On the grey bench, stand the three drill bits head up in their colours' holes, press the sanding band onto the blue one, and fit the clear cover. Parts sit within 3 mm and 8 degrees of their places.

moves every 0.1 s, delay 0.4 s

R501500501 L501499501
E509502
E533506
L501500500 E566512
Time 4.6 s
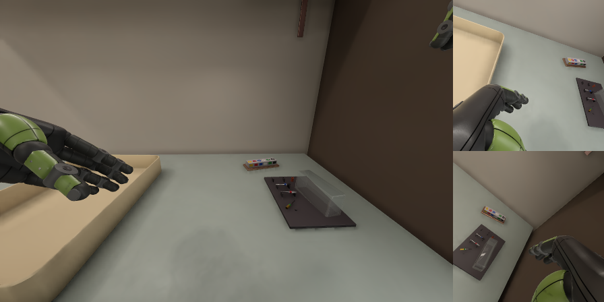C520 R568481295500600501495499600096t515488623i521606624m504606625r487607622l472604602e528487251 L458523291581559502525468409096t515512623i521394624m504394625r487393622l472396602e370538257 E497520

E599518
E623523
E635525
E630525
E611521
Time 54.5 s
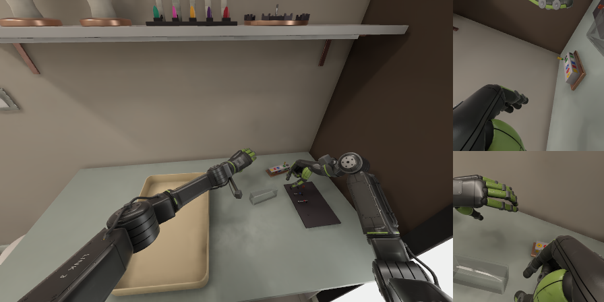C538 R563625360452587489476499597009t515529625i515563626m506544574r490541566l479540559e592610271 L517630390515571569420550466096t515512623i521394624m504394625r487393622l472396602e442589294 E492538

R508514498500503500500i500503500m500500502r500500501l501500501
R501509498m500500502
R499505498500501499500l500500502
hold
R499499499
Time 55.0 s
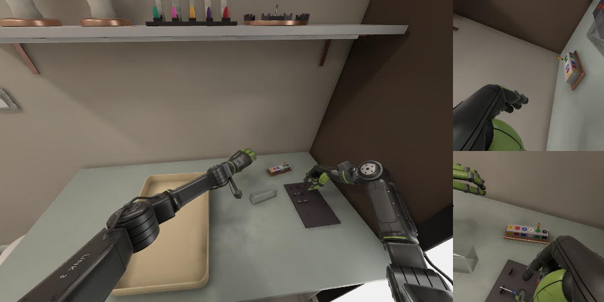C538 R579631360450586493485499599005t515531624i516559625m506544572r490541564l478540558e595609267 L517630390515571569420550466096t515512623i521394624m504394625r487393622l472396602e442589294 E492538

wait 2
R495501498
R490504498
R486509497
R484511497
R486511497
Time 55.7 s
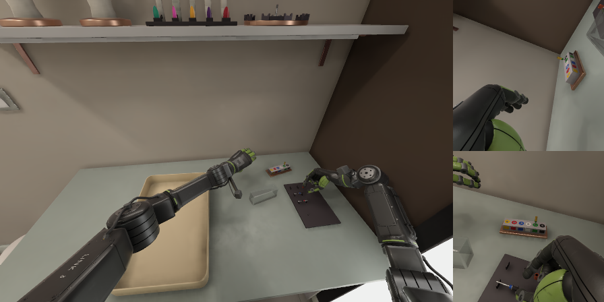C538 R581636360450587494487499599006t515531624i516562625m506544574r490540566l479539559e595610266 L517630390515571569420550466096t515512623i521394624m504394625r487393622l472396602e442589294 E492538

R491510498
R496506499
R498503499
hold
hold
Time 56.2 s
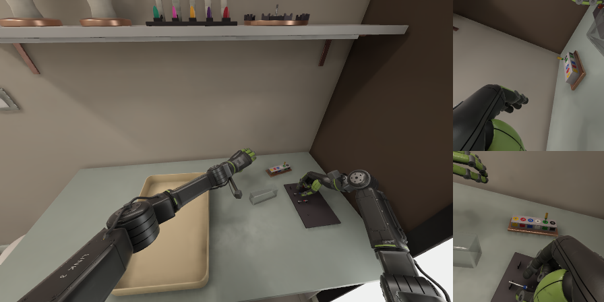C538 R575641359450587494487499599006t515531624i516562625m506544574r490540566l479539559e592613264 L517630390515571569420550466096t515512623i521394624m504394625r487393622l472396602e442589294 E492538

Rt500504500i500496500
hold
Rt500504500i500496500
Rt500504500i500495500
hold
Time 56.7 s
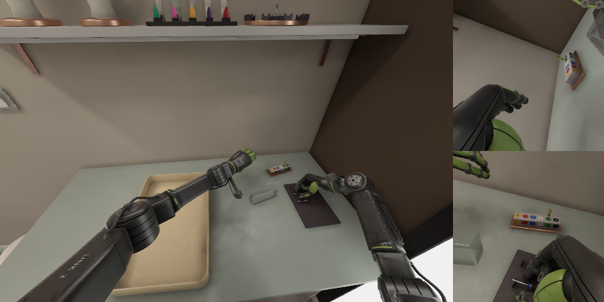C538 R574643359450587494487499599006t515532624i516562625m506544574r490540566l479539559e591614264 L517630390515571569420550466096t515512623i521394624m504394625r487393622l472396602e442589294 E492538

Rt500504500i501495500
Rt500504500i501495500
Rt500504500
Rt500501499i500497499
Rt500502499m500500498r500500499l500500499
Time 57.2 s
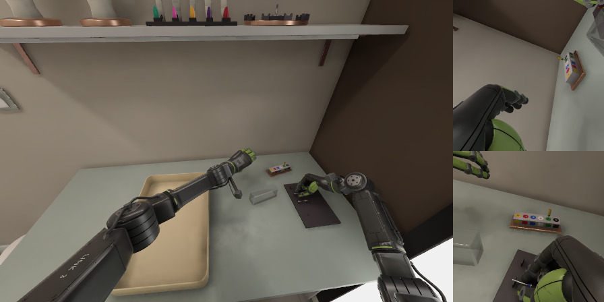C538 R574643359450587494487499599000t515538624i516555626m506544574r490540566l479539559e591614264 L517630390515571569420550466096t515512623i521394624m504394625r487393622l472396602e442589294 E492538

Rr500500498l500500498
Rm500500497r500500497
R500496498l501500498
R500492498
R502489499
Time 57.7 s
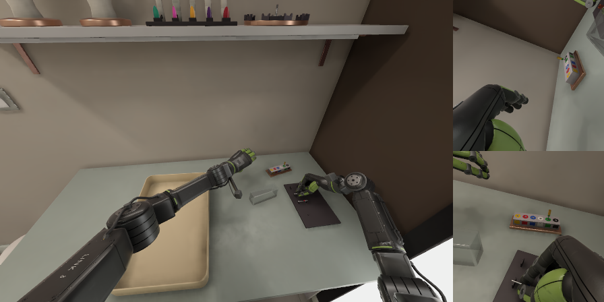C538 R574643359450587495487499599000t515538624i517552626m506544573r490540565l478539559e591614264 L517630390515571569420550466096t515512623i521394624m504394625r487393622l472396602e442589294 E492538

R507487500
R512486501500500501500
R513489501
R510494500
R504496500
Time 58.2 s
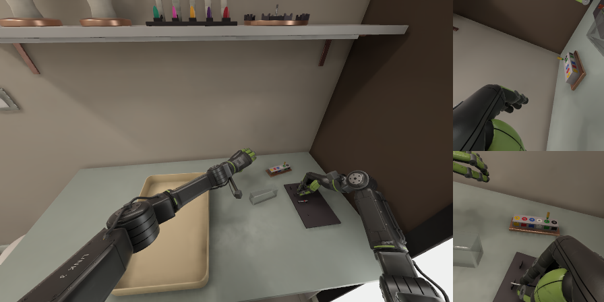C538 R574640359450587494487499599000t515537625i517551625m506544571r490540563l479539557e592613264 L517630390515571569420550466096t515512623i521394624m504394625r487393622l472396602e442589294 E492538

hold
hold
R499499498
hold
R499497500501500499500
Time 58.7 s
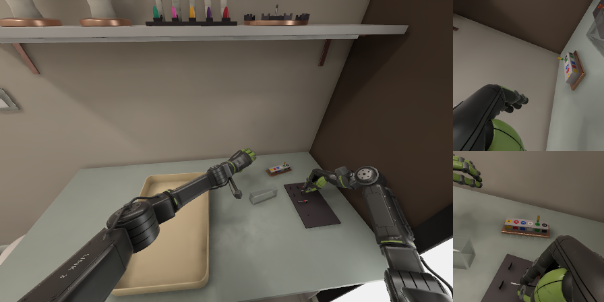C538 R579637360449586494487499599000t515537625i517550625m506544571r490540563l479539557e594611266 L517630390515571569420550466096t515512623i521394624m504394625r487393622l472396602e442589294 E492538

R498495502502499497500
R496494506505497494500
R494493510508495491500
R492492515512492488500
R491492519515490485500
R490494521517490482500
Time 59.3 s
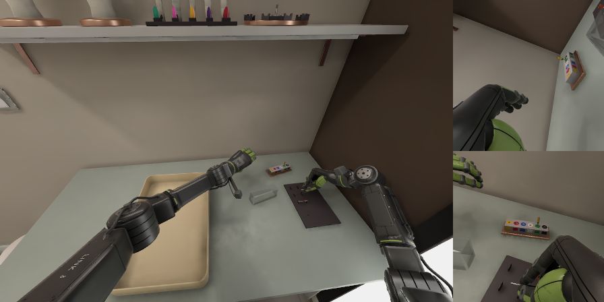C538 R579636361452588495486498599000t515537625i517550625m506544571r490540563l479539557e594611266 L517630390515571569420550466096t515512623i521394624m504394625r487393622l472396602e442589294 E492538

R489496520517489481500
R489496520517489481500e491502509
R489496519517489482500
R488497518517489482500
R488498517516489481500
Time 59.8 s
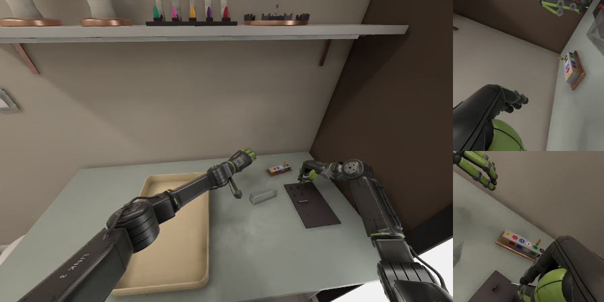C538 R577633370473596510470482594000t515537625i517550625m506544571r490540563l479539557e593610270 L517630390515571569420550466096t515512623i521394624m504394625r487393622l472396602e442589294 E492538

R487499516516489481500
R486499516517488481500
R485500515518488481500
R485500514518488481500
R484501512517489481500
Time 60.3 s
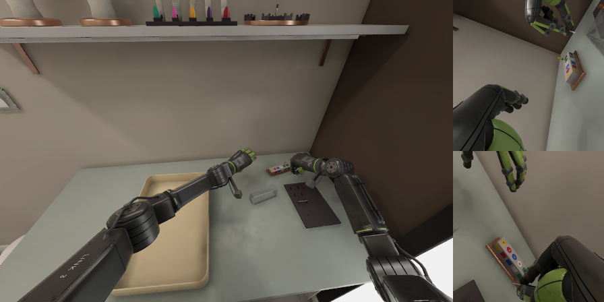C538 R572632382502593537443471577000t515537625i517550625m506544571r490540563l479539557e589611273 L517630390515571569420550466096t515512623i521394624m504394625r487393622l472396602e442589294 E492538

R483501511517489481500
R484502509516490483500
R487502506513492486500
R490501503509495491500
R494499501505497495500
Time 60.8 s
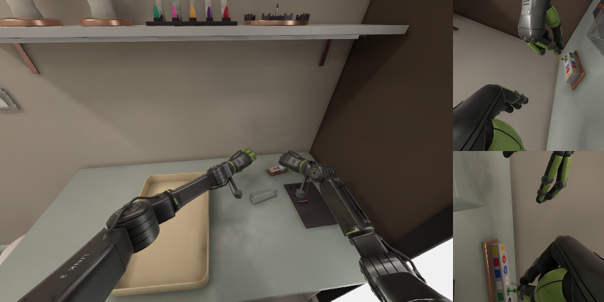C538 R565632392521572566419475553000t515537625i517550625m506544571r490540563l479539557e587612274 L517630390515571569420550466096t515512623i521394624m504394625r487393622l472396602e442589294 E492538

R497499500503498497500
hold
R498499499
hold
hold
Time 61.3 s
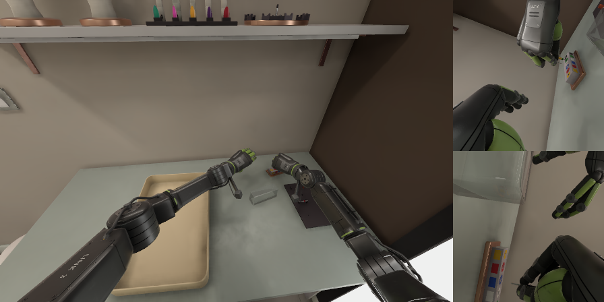C538 R560632396526551582409485538000t515537625i517550625m506544571r490540563l479539557e586612274 L517630390515571569420550466096t515512623i521394624m504394625r487393622l472396602e442589294 E492538

hold
R499499498
R499501498
R499504498
R498505498
R498503498
R499501498
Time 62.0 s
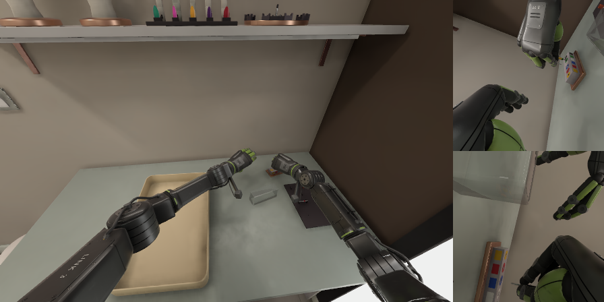C538 R559633396526550583408486537000t515537625i517550625m506544571r490540563l479539557e586612275 L517630390515571569420550466096t515512623i521394624m504394625r487393622l472396602e442589294 E492538

R499500498
hold
R499499499
hold
hold
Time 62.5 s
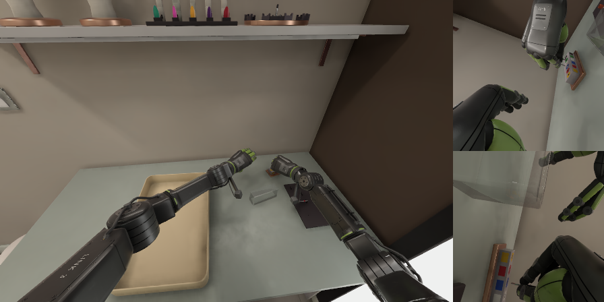C538 R559635396526550583408486537000t515537625i517550625m506544571r490540563l479539557e586612274 L517630390515571569420550466096t515512623i521394624m504394625r487393622l472396602e442589294 E492538

hold
R499499498
R499500498
R499502499
R498503499
R498503499
R499503498
R499502498
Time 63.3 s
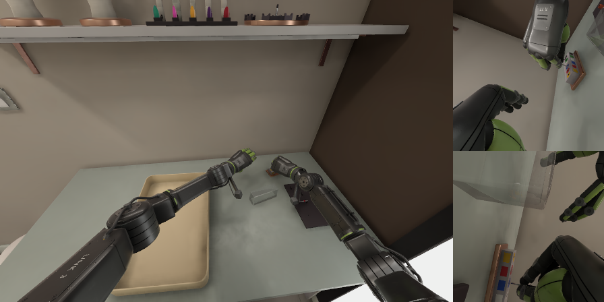C538 R559636396526550583408486537000t515537625i517550625m506544571r490540563l479539557e586612274 L517630390515571569420550466096t515512623i521394624m504394625r487393622l472396602e442589294 E492538

R499501498
R499500499
hold
hold
hold
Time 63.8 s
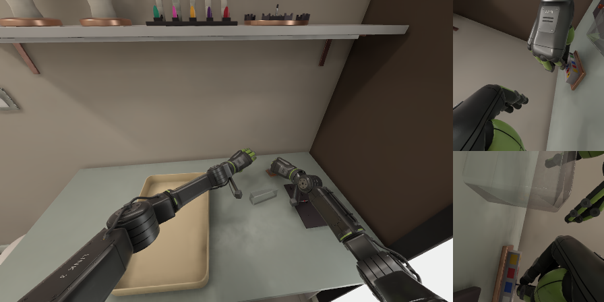C538 R559638396526550583408486537000t515537625i517550625m506544571r490540563l479539557e586612274 L517630390515571569420550466096t515512623i521394624m504394625r487393622l472396602e442589294 E492538

Rt501502499
Rt499500500
Rt500498500i500502501
Rt500496500i499505502
Rt500493499i498514501m500500501r500500501l500500501
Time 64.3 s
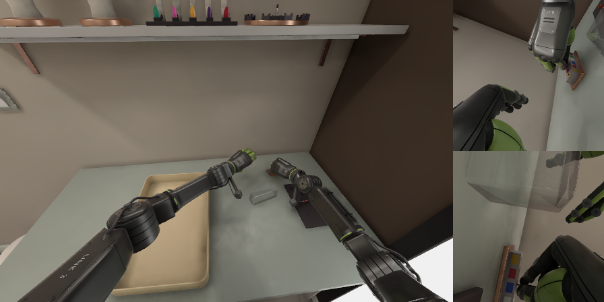C538 R559639396526550583408486537000t515537625i517550625m506544571r490540563l479539557e586612274 L517630390515571569420550466096t515512623i521394624m504394625r487393622l472396602e442589294 E492538

Ri498511500m500500502r500500502l500500502
Rt501500500i499506500m500500503
Rt501503500r500500502l500500502
R499497497i500499500
R500495496499500501500t500502500
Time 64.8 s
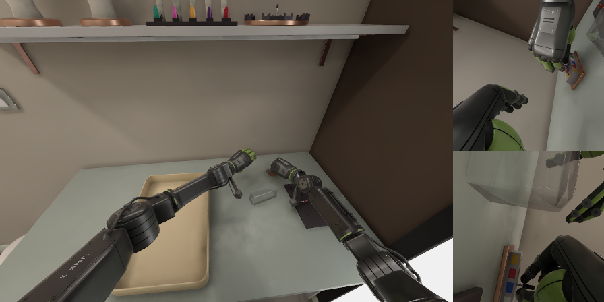C538 R559639396526550583408486537004t515531624i516557626m506544571r490540563l479539557e586612274 L517630390515571569420550466096t515512623i521394624m504394625r487393622l472396602e442589294 E492538

R501492493497502503500e498503496
R503489489495504506500e497506493
R505489484492505509500t500498500i500502499e498506491
R509487481489507512500
R511487480487509514500i500502500
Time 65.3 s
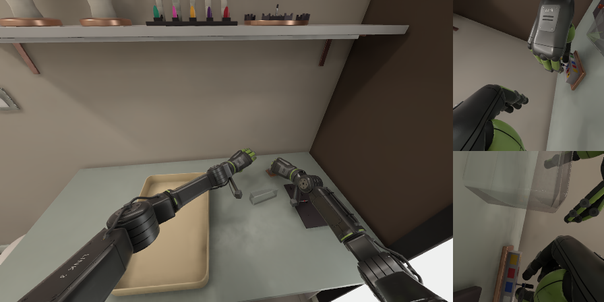C538 R559638395526551582409485538004t515533624i515560626m506544574r490540566l478539559e586612274 L517630390515571569420550466096t515512623i521394624m504394625r487393622l472396602e442589294 E492538

R513489479485511516500
R513491479484511517500
R514492480484510517500
R514493480485510517500
R514494480485511517500
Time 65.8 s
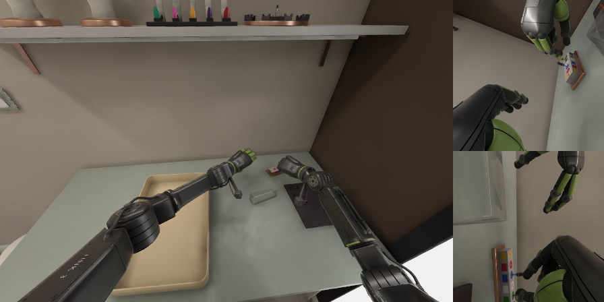C538 R563634387523568570417476550006t515531624i516562625m506544574r490540566l478539559e586615269 L517630390515571569420550466096t515512623i521394624m504394625r487393622l472396602e442589294 E492538

R514495479484511517500
R515496479484510517500
R516497479484510517500
R515498479484511517500
R514499478485511517500
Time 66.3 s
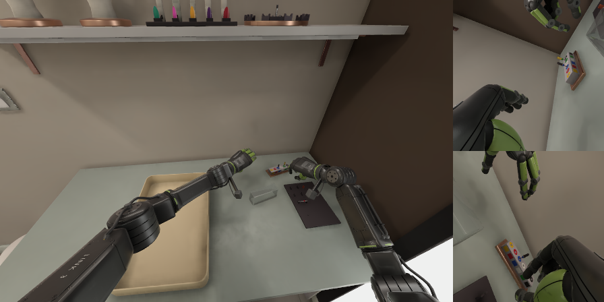C538 R571631374506591541440470575007t515531624i516562626m506544574r490540566l478539559e589615265 L517630390515571569420550466096t515512623i521394624m504394625r487393622l472396602e442589294 E492538

R514500478485511517500e503500495
R513502478484510517500
R511505479484510517500
R508506481486509515500
R505507484488508513500
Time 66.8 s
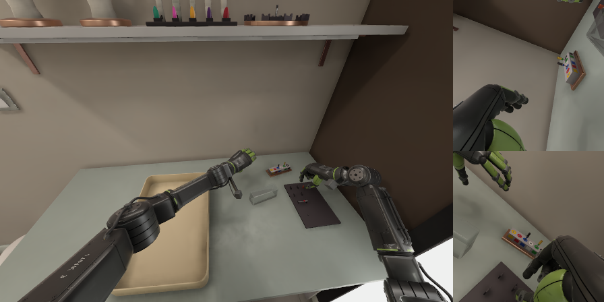C538 R578631362480597515465479591007t515531624i516562626m506544574r490540566l478539559e593613262 L517630390515571569420550466096t515512623i521394624m504394625r487393622l472396602e442589294 E492538

R502505489491506510500
R500504493495503506500
R499501496498501502500
R499500498499501501500
hold
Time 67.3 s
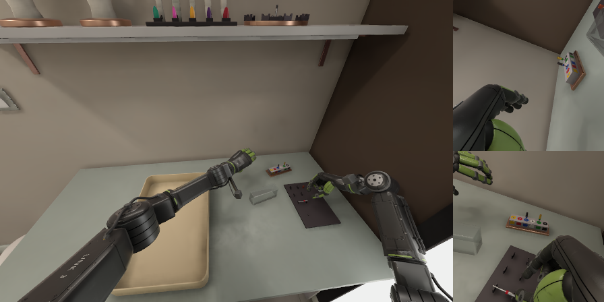C538 R582635352454589496485497599007t515531624i516562626m506544574r490540566l478539559e594614259 L517630390515571569420550466096t515512623i521394624m504394625r487393622l472396602e442589294 E492538

R499499499
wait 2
R496501498
R491504498
R486508497
R484511497
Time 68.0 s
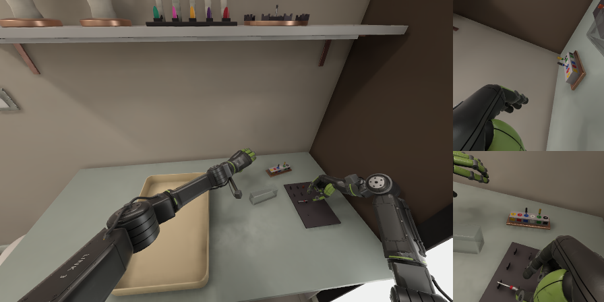C538 R582636350450586494487500599007t515531624i516562626m506544574r490540566l478539559e594614258 L517630390515571569420550466096t515512623i521394624m504394625r487393622l472396602e442589294 E492538

R487512497
R491511498500500499500
R495507498
R498503499
hold
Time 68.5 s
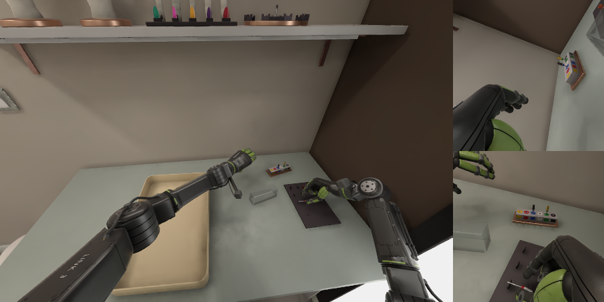C538 R576640350450586494487500599007t515531624i516562626m506544574r490540566l478539559e591617257 L517630390515571569420550466096t515512623i521394624m504394625r487393622l472396602e442589294 E492538

hold
Rt500505500i500495500
hold
Rt500505500i501494500
Rt500505500i501494500
Rt500504500i501494500
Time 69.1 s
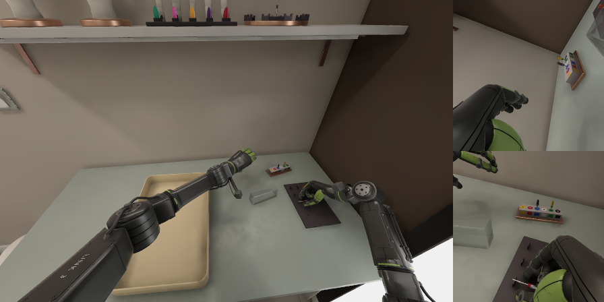C538 R575643350451587494487500599007t515531624i516562626m506544574r490540566l478539559e590618256 L517630390515571569420550466096t515512623i521394624m504394625r487393622l472396602e442589294 E492538

Rt500504500i501495499
Rt499505500i500496499
R500497499t500503499i500496499
R500496499m500500498r500500498l501500498
R500492499i501495498
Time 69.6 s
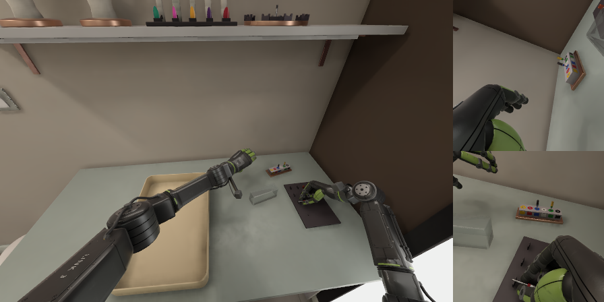C538 R575643350451587494487500599000t515538625i516554626m506544574r490540566l478539559e590618256 L517630390515571569420550466096t515512623i521394624m504394625r487393622l472396602e442589294 E492538

R502489499m500500497r500500498
R507486500
R512487500i500498500r500501499l500500499
R512490500
R509494500
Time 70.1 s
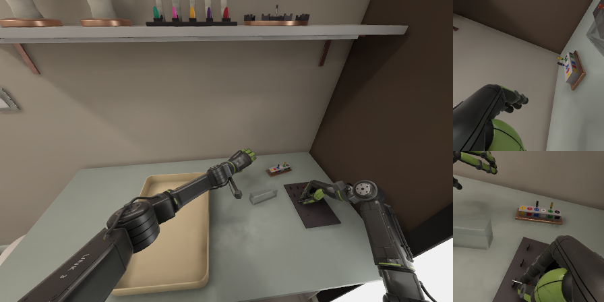C538 R575642350451587494487500599000t515539625i516552626m506544572r490540564l479539558e590618256 L517630390515571569420550466096t515512623i521394624m504394625r487393622l472396602e442589294 E492538

R504496500
hold
hold
R499499499
hold
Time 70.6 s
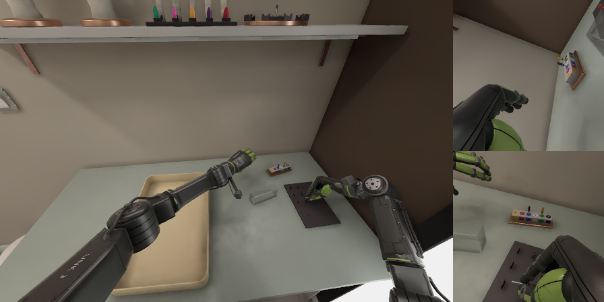C538 R580637350451587494487500599000t515539624i516553626m506544571r490541563l479539557e593615258 L517630390515571569420550466096t515512623i521394624m504394625r487393622l472396602e442589294 E492538

R499496500501500499500
R498493502502499498500
R497490507504498495500
R495488512506496492500
R492487518510494487500
R490487523513493483500
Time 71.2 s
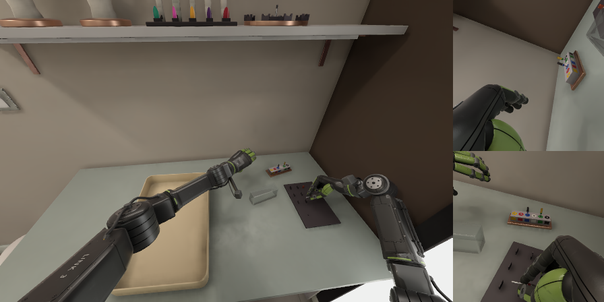C538 R581636351451587495487499599000t515539624i516553626m506544571r490541563l479539557e593615258 L517630390515571569420550466096t515512623i521394624m504394625r487393622l472396602e442589294 E492538

R489490526515491480500
R488492527516490479500
R487494526516490479500
R487495524516490479500
R486497523515489480500
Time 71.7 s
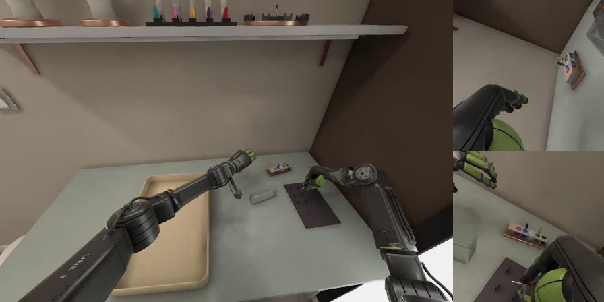C538 R578631361472596506476487596000t515539624i516553626m506544571r490541563l479539557e593613263 L517630390515571569420550466096t515512623i521394624m504394625r487393622l472396602e442589294 E492538

R485498522515489481500
R484500521516489480500e489504507
R483501520516489480500
R480503519516488480500
R479504518517487480500
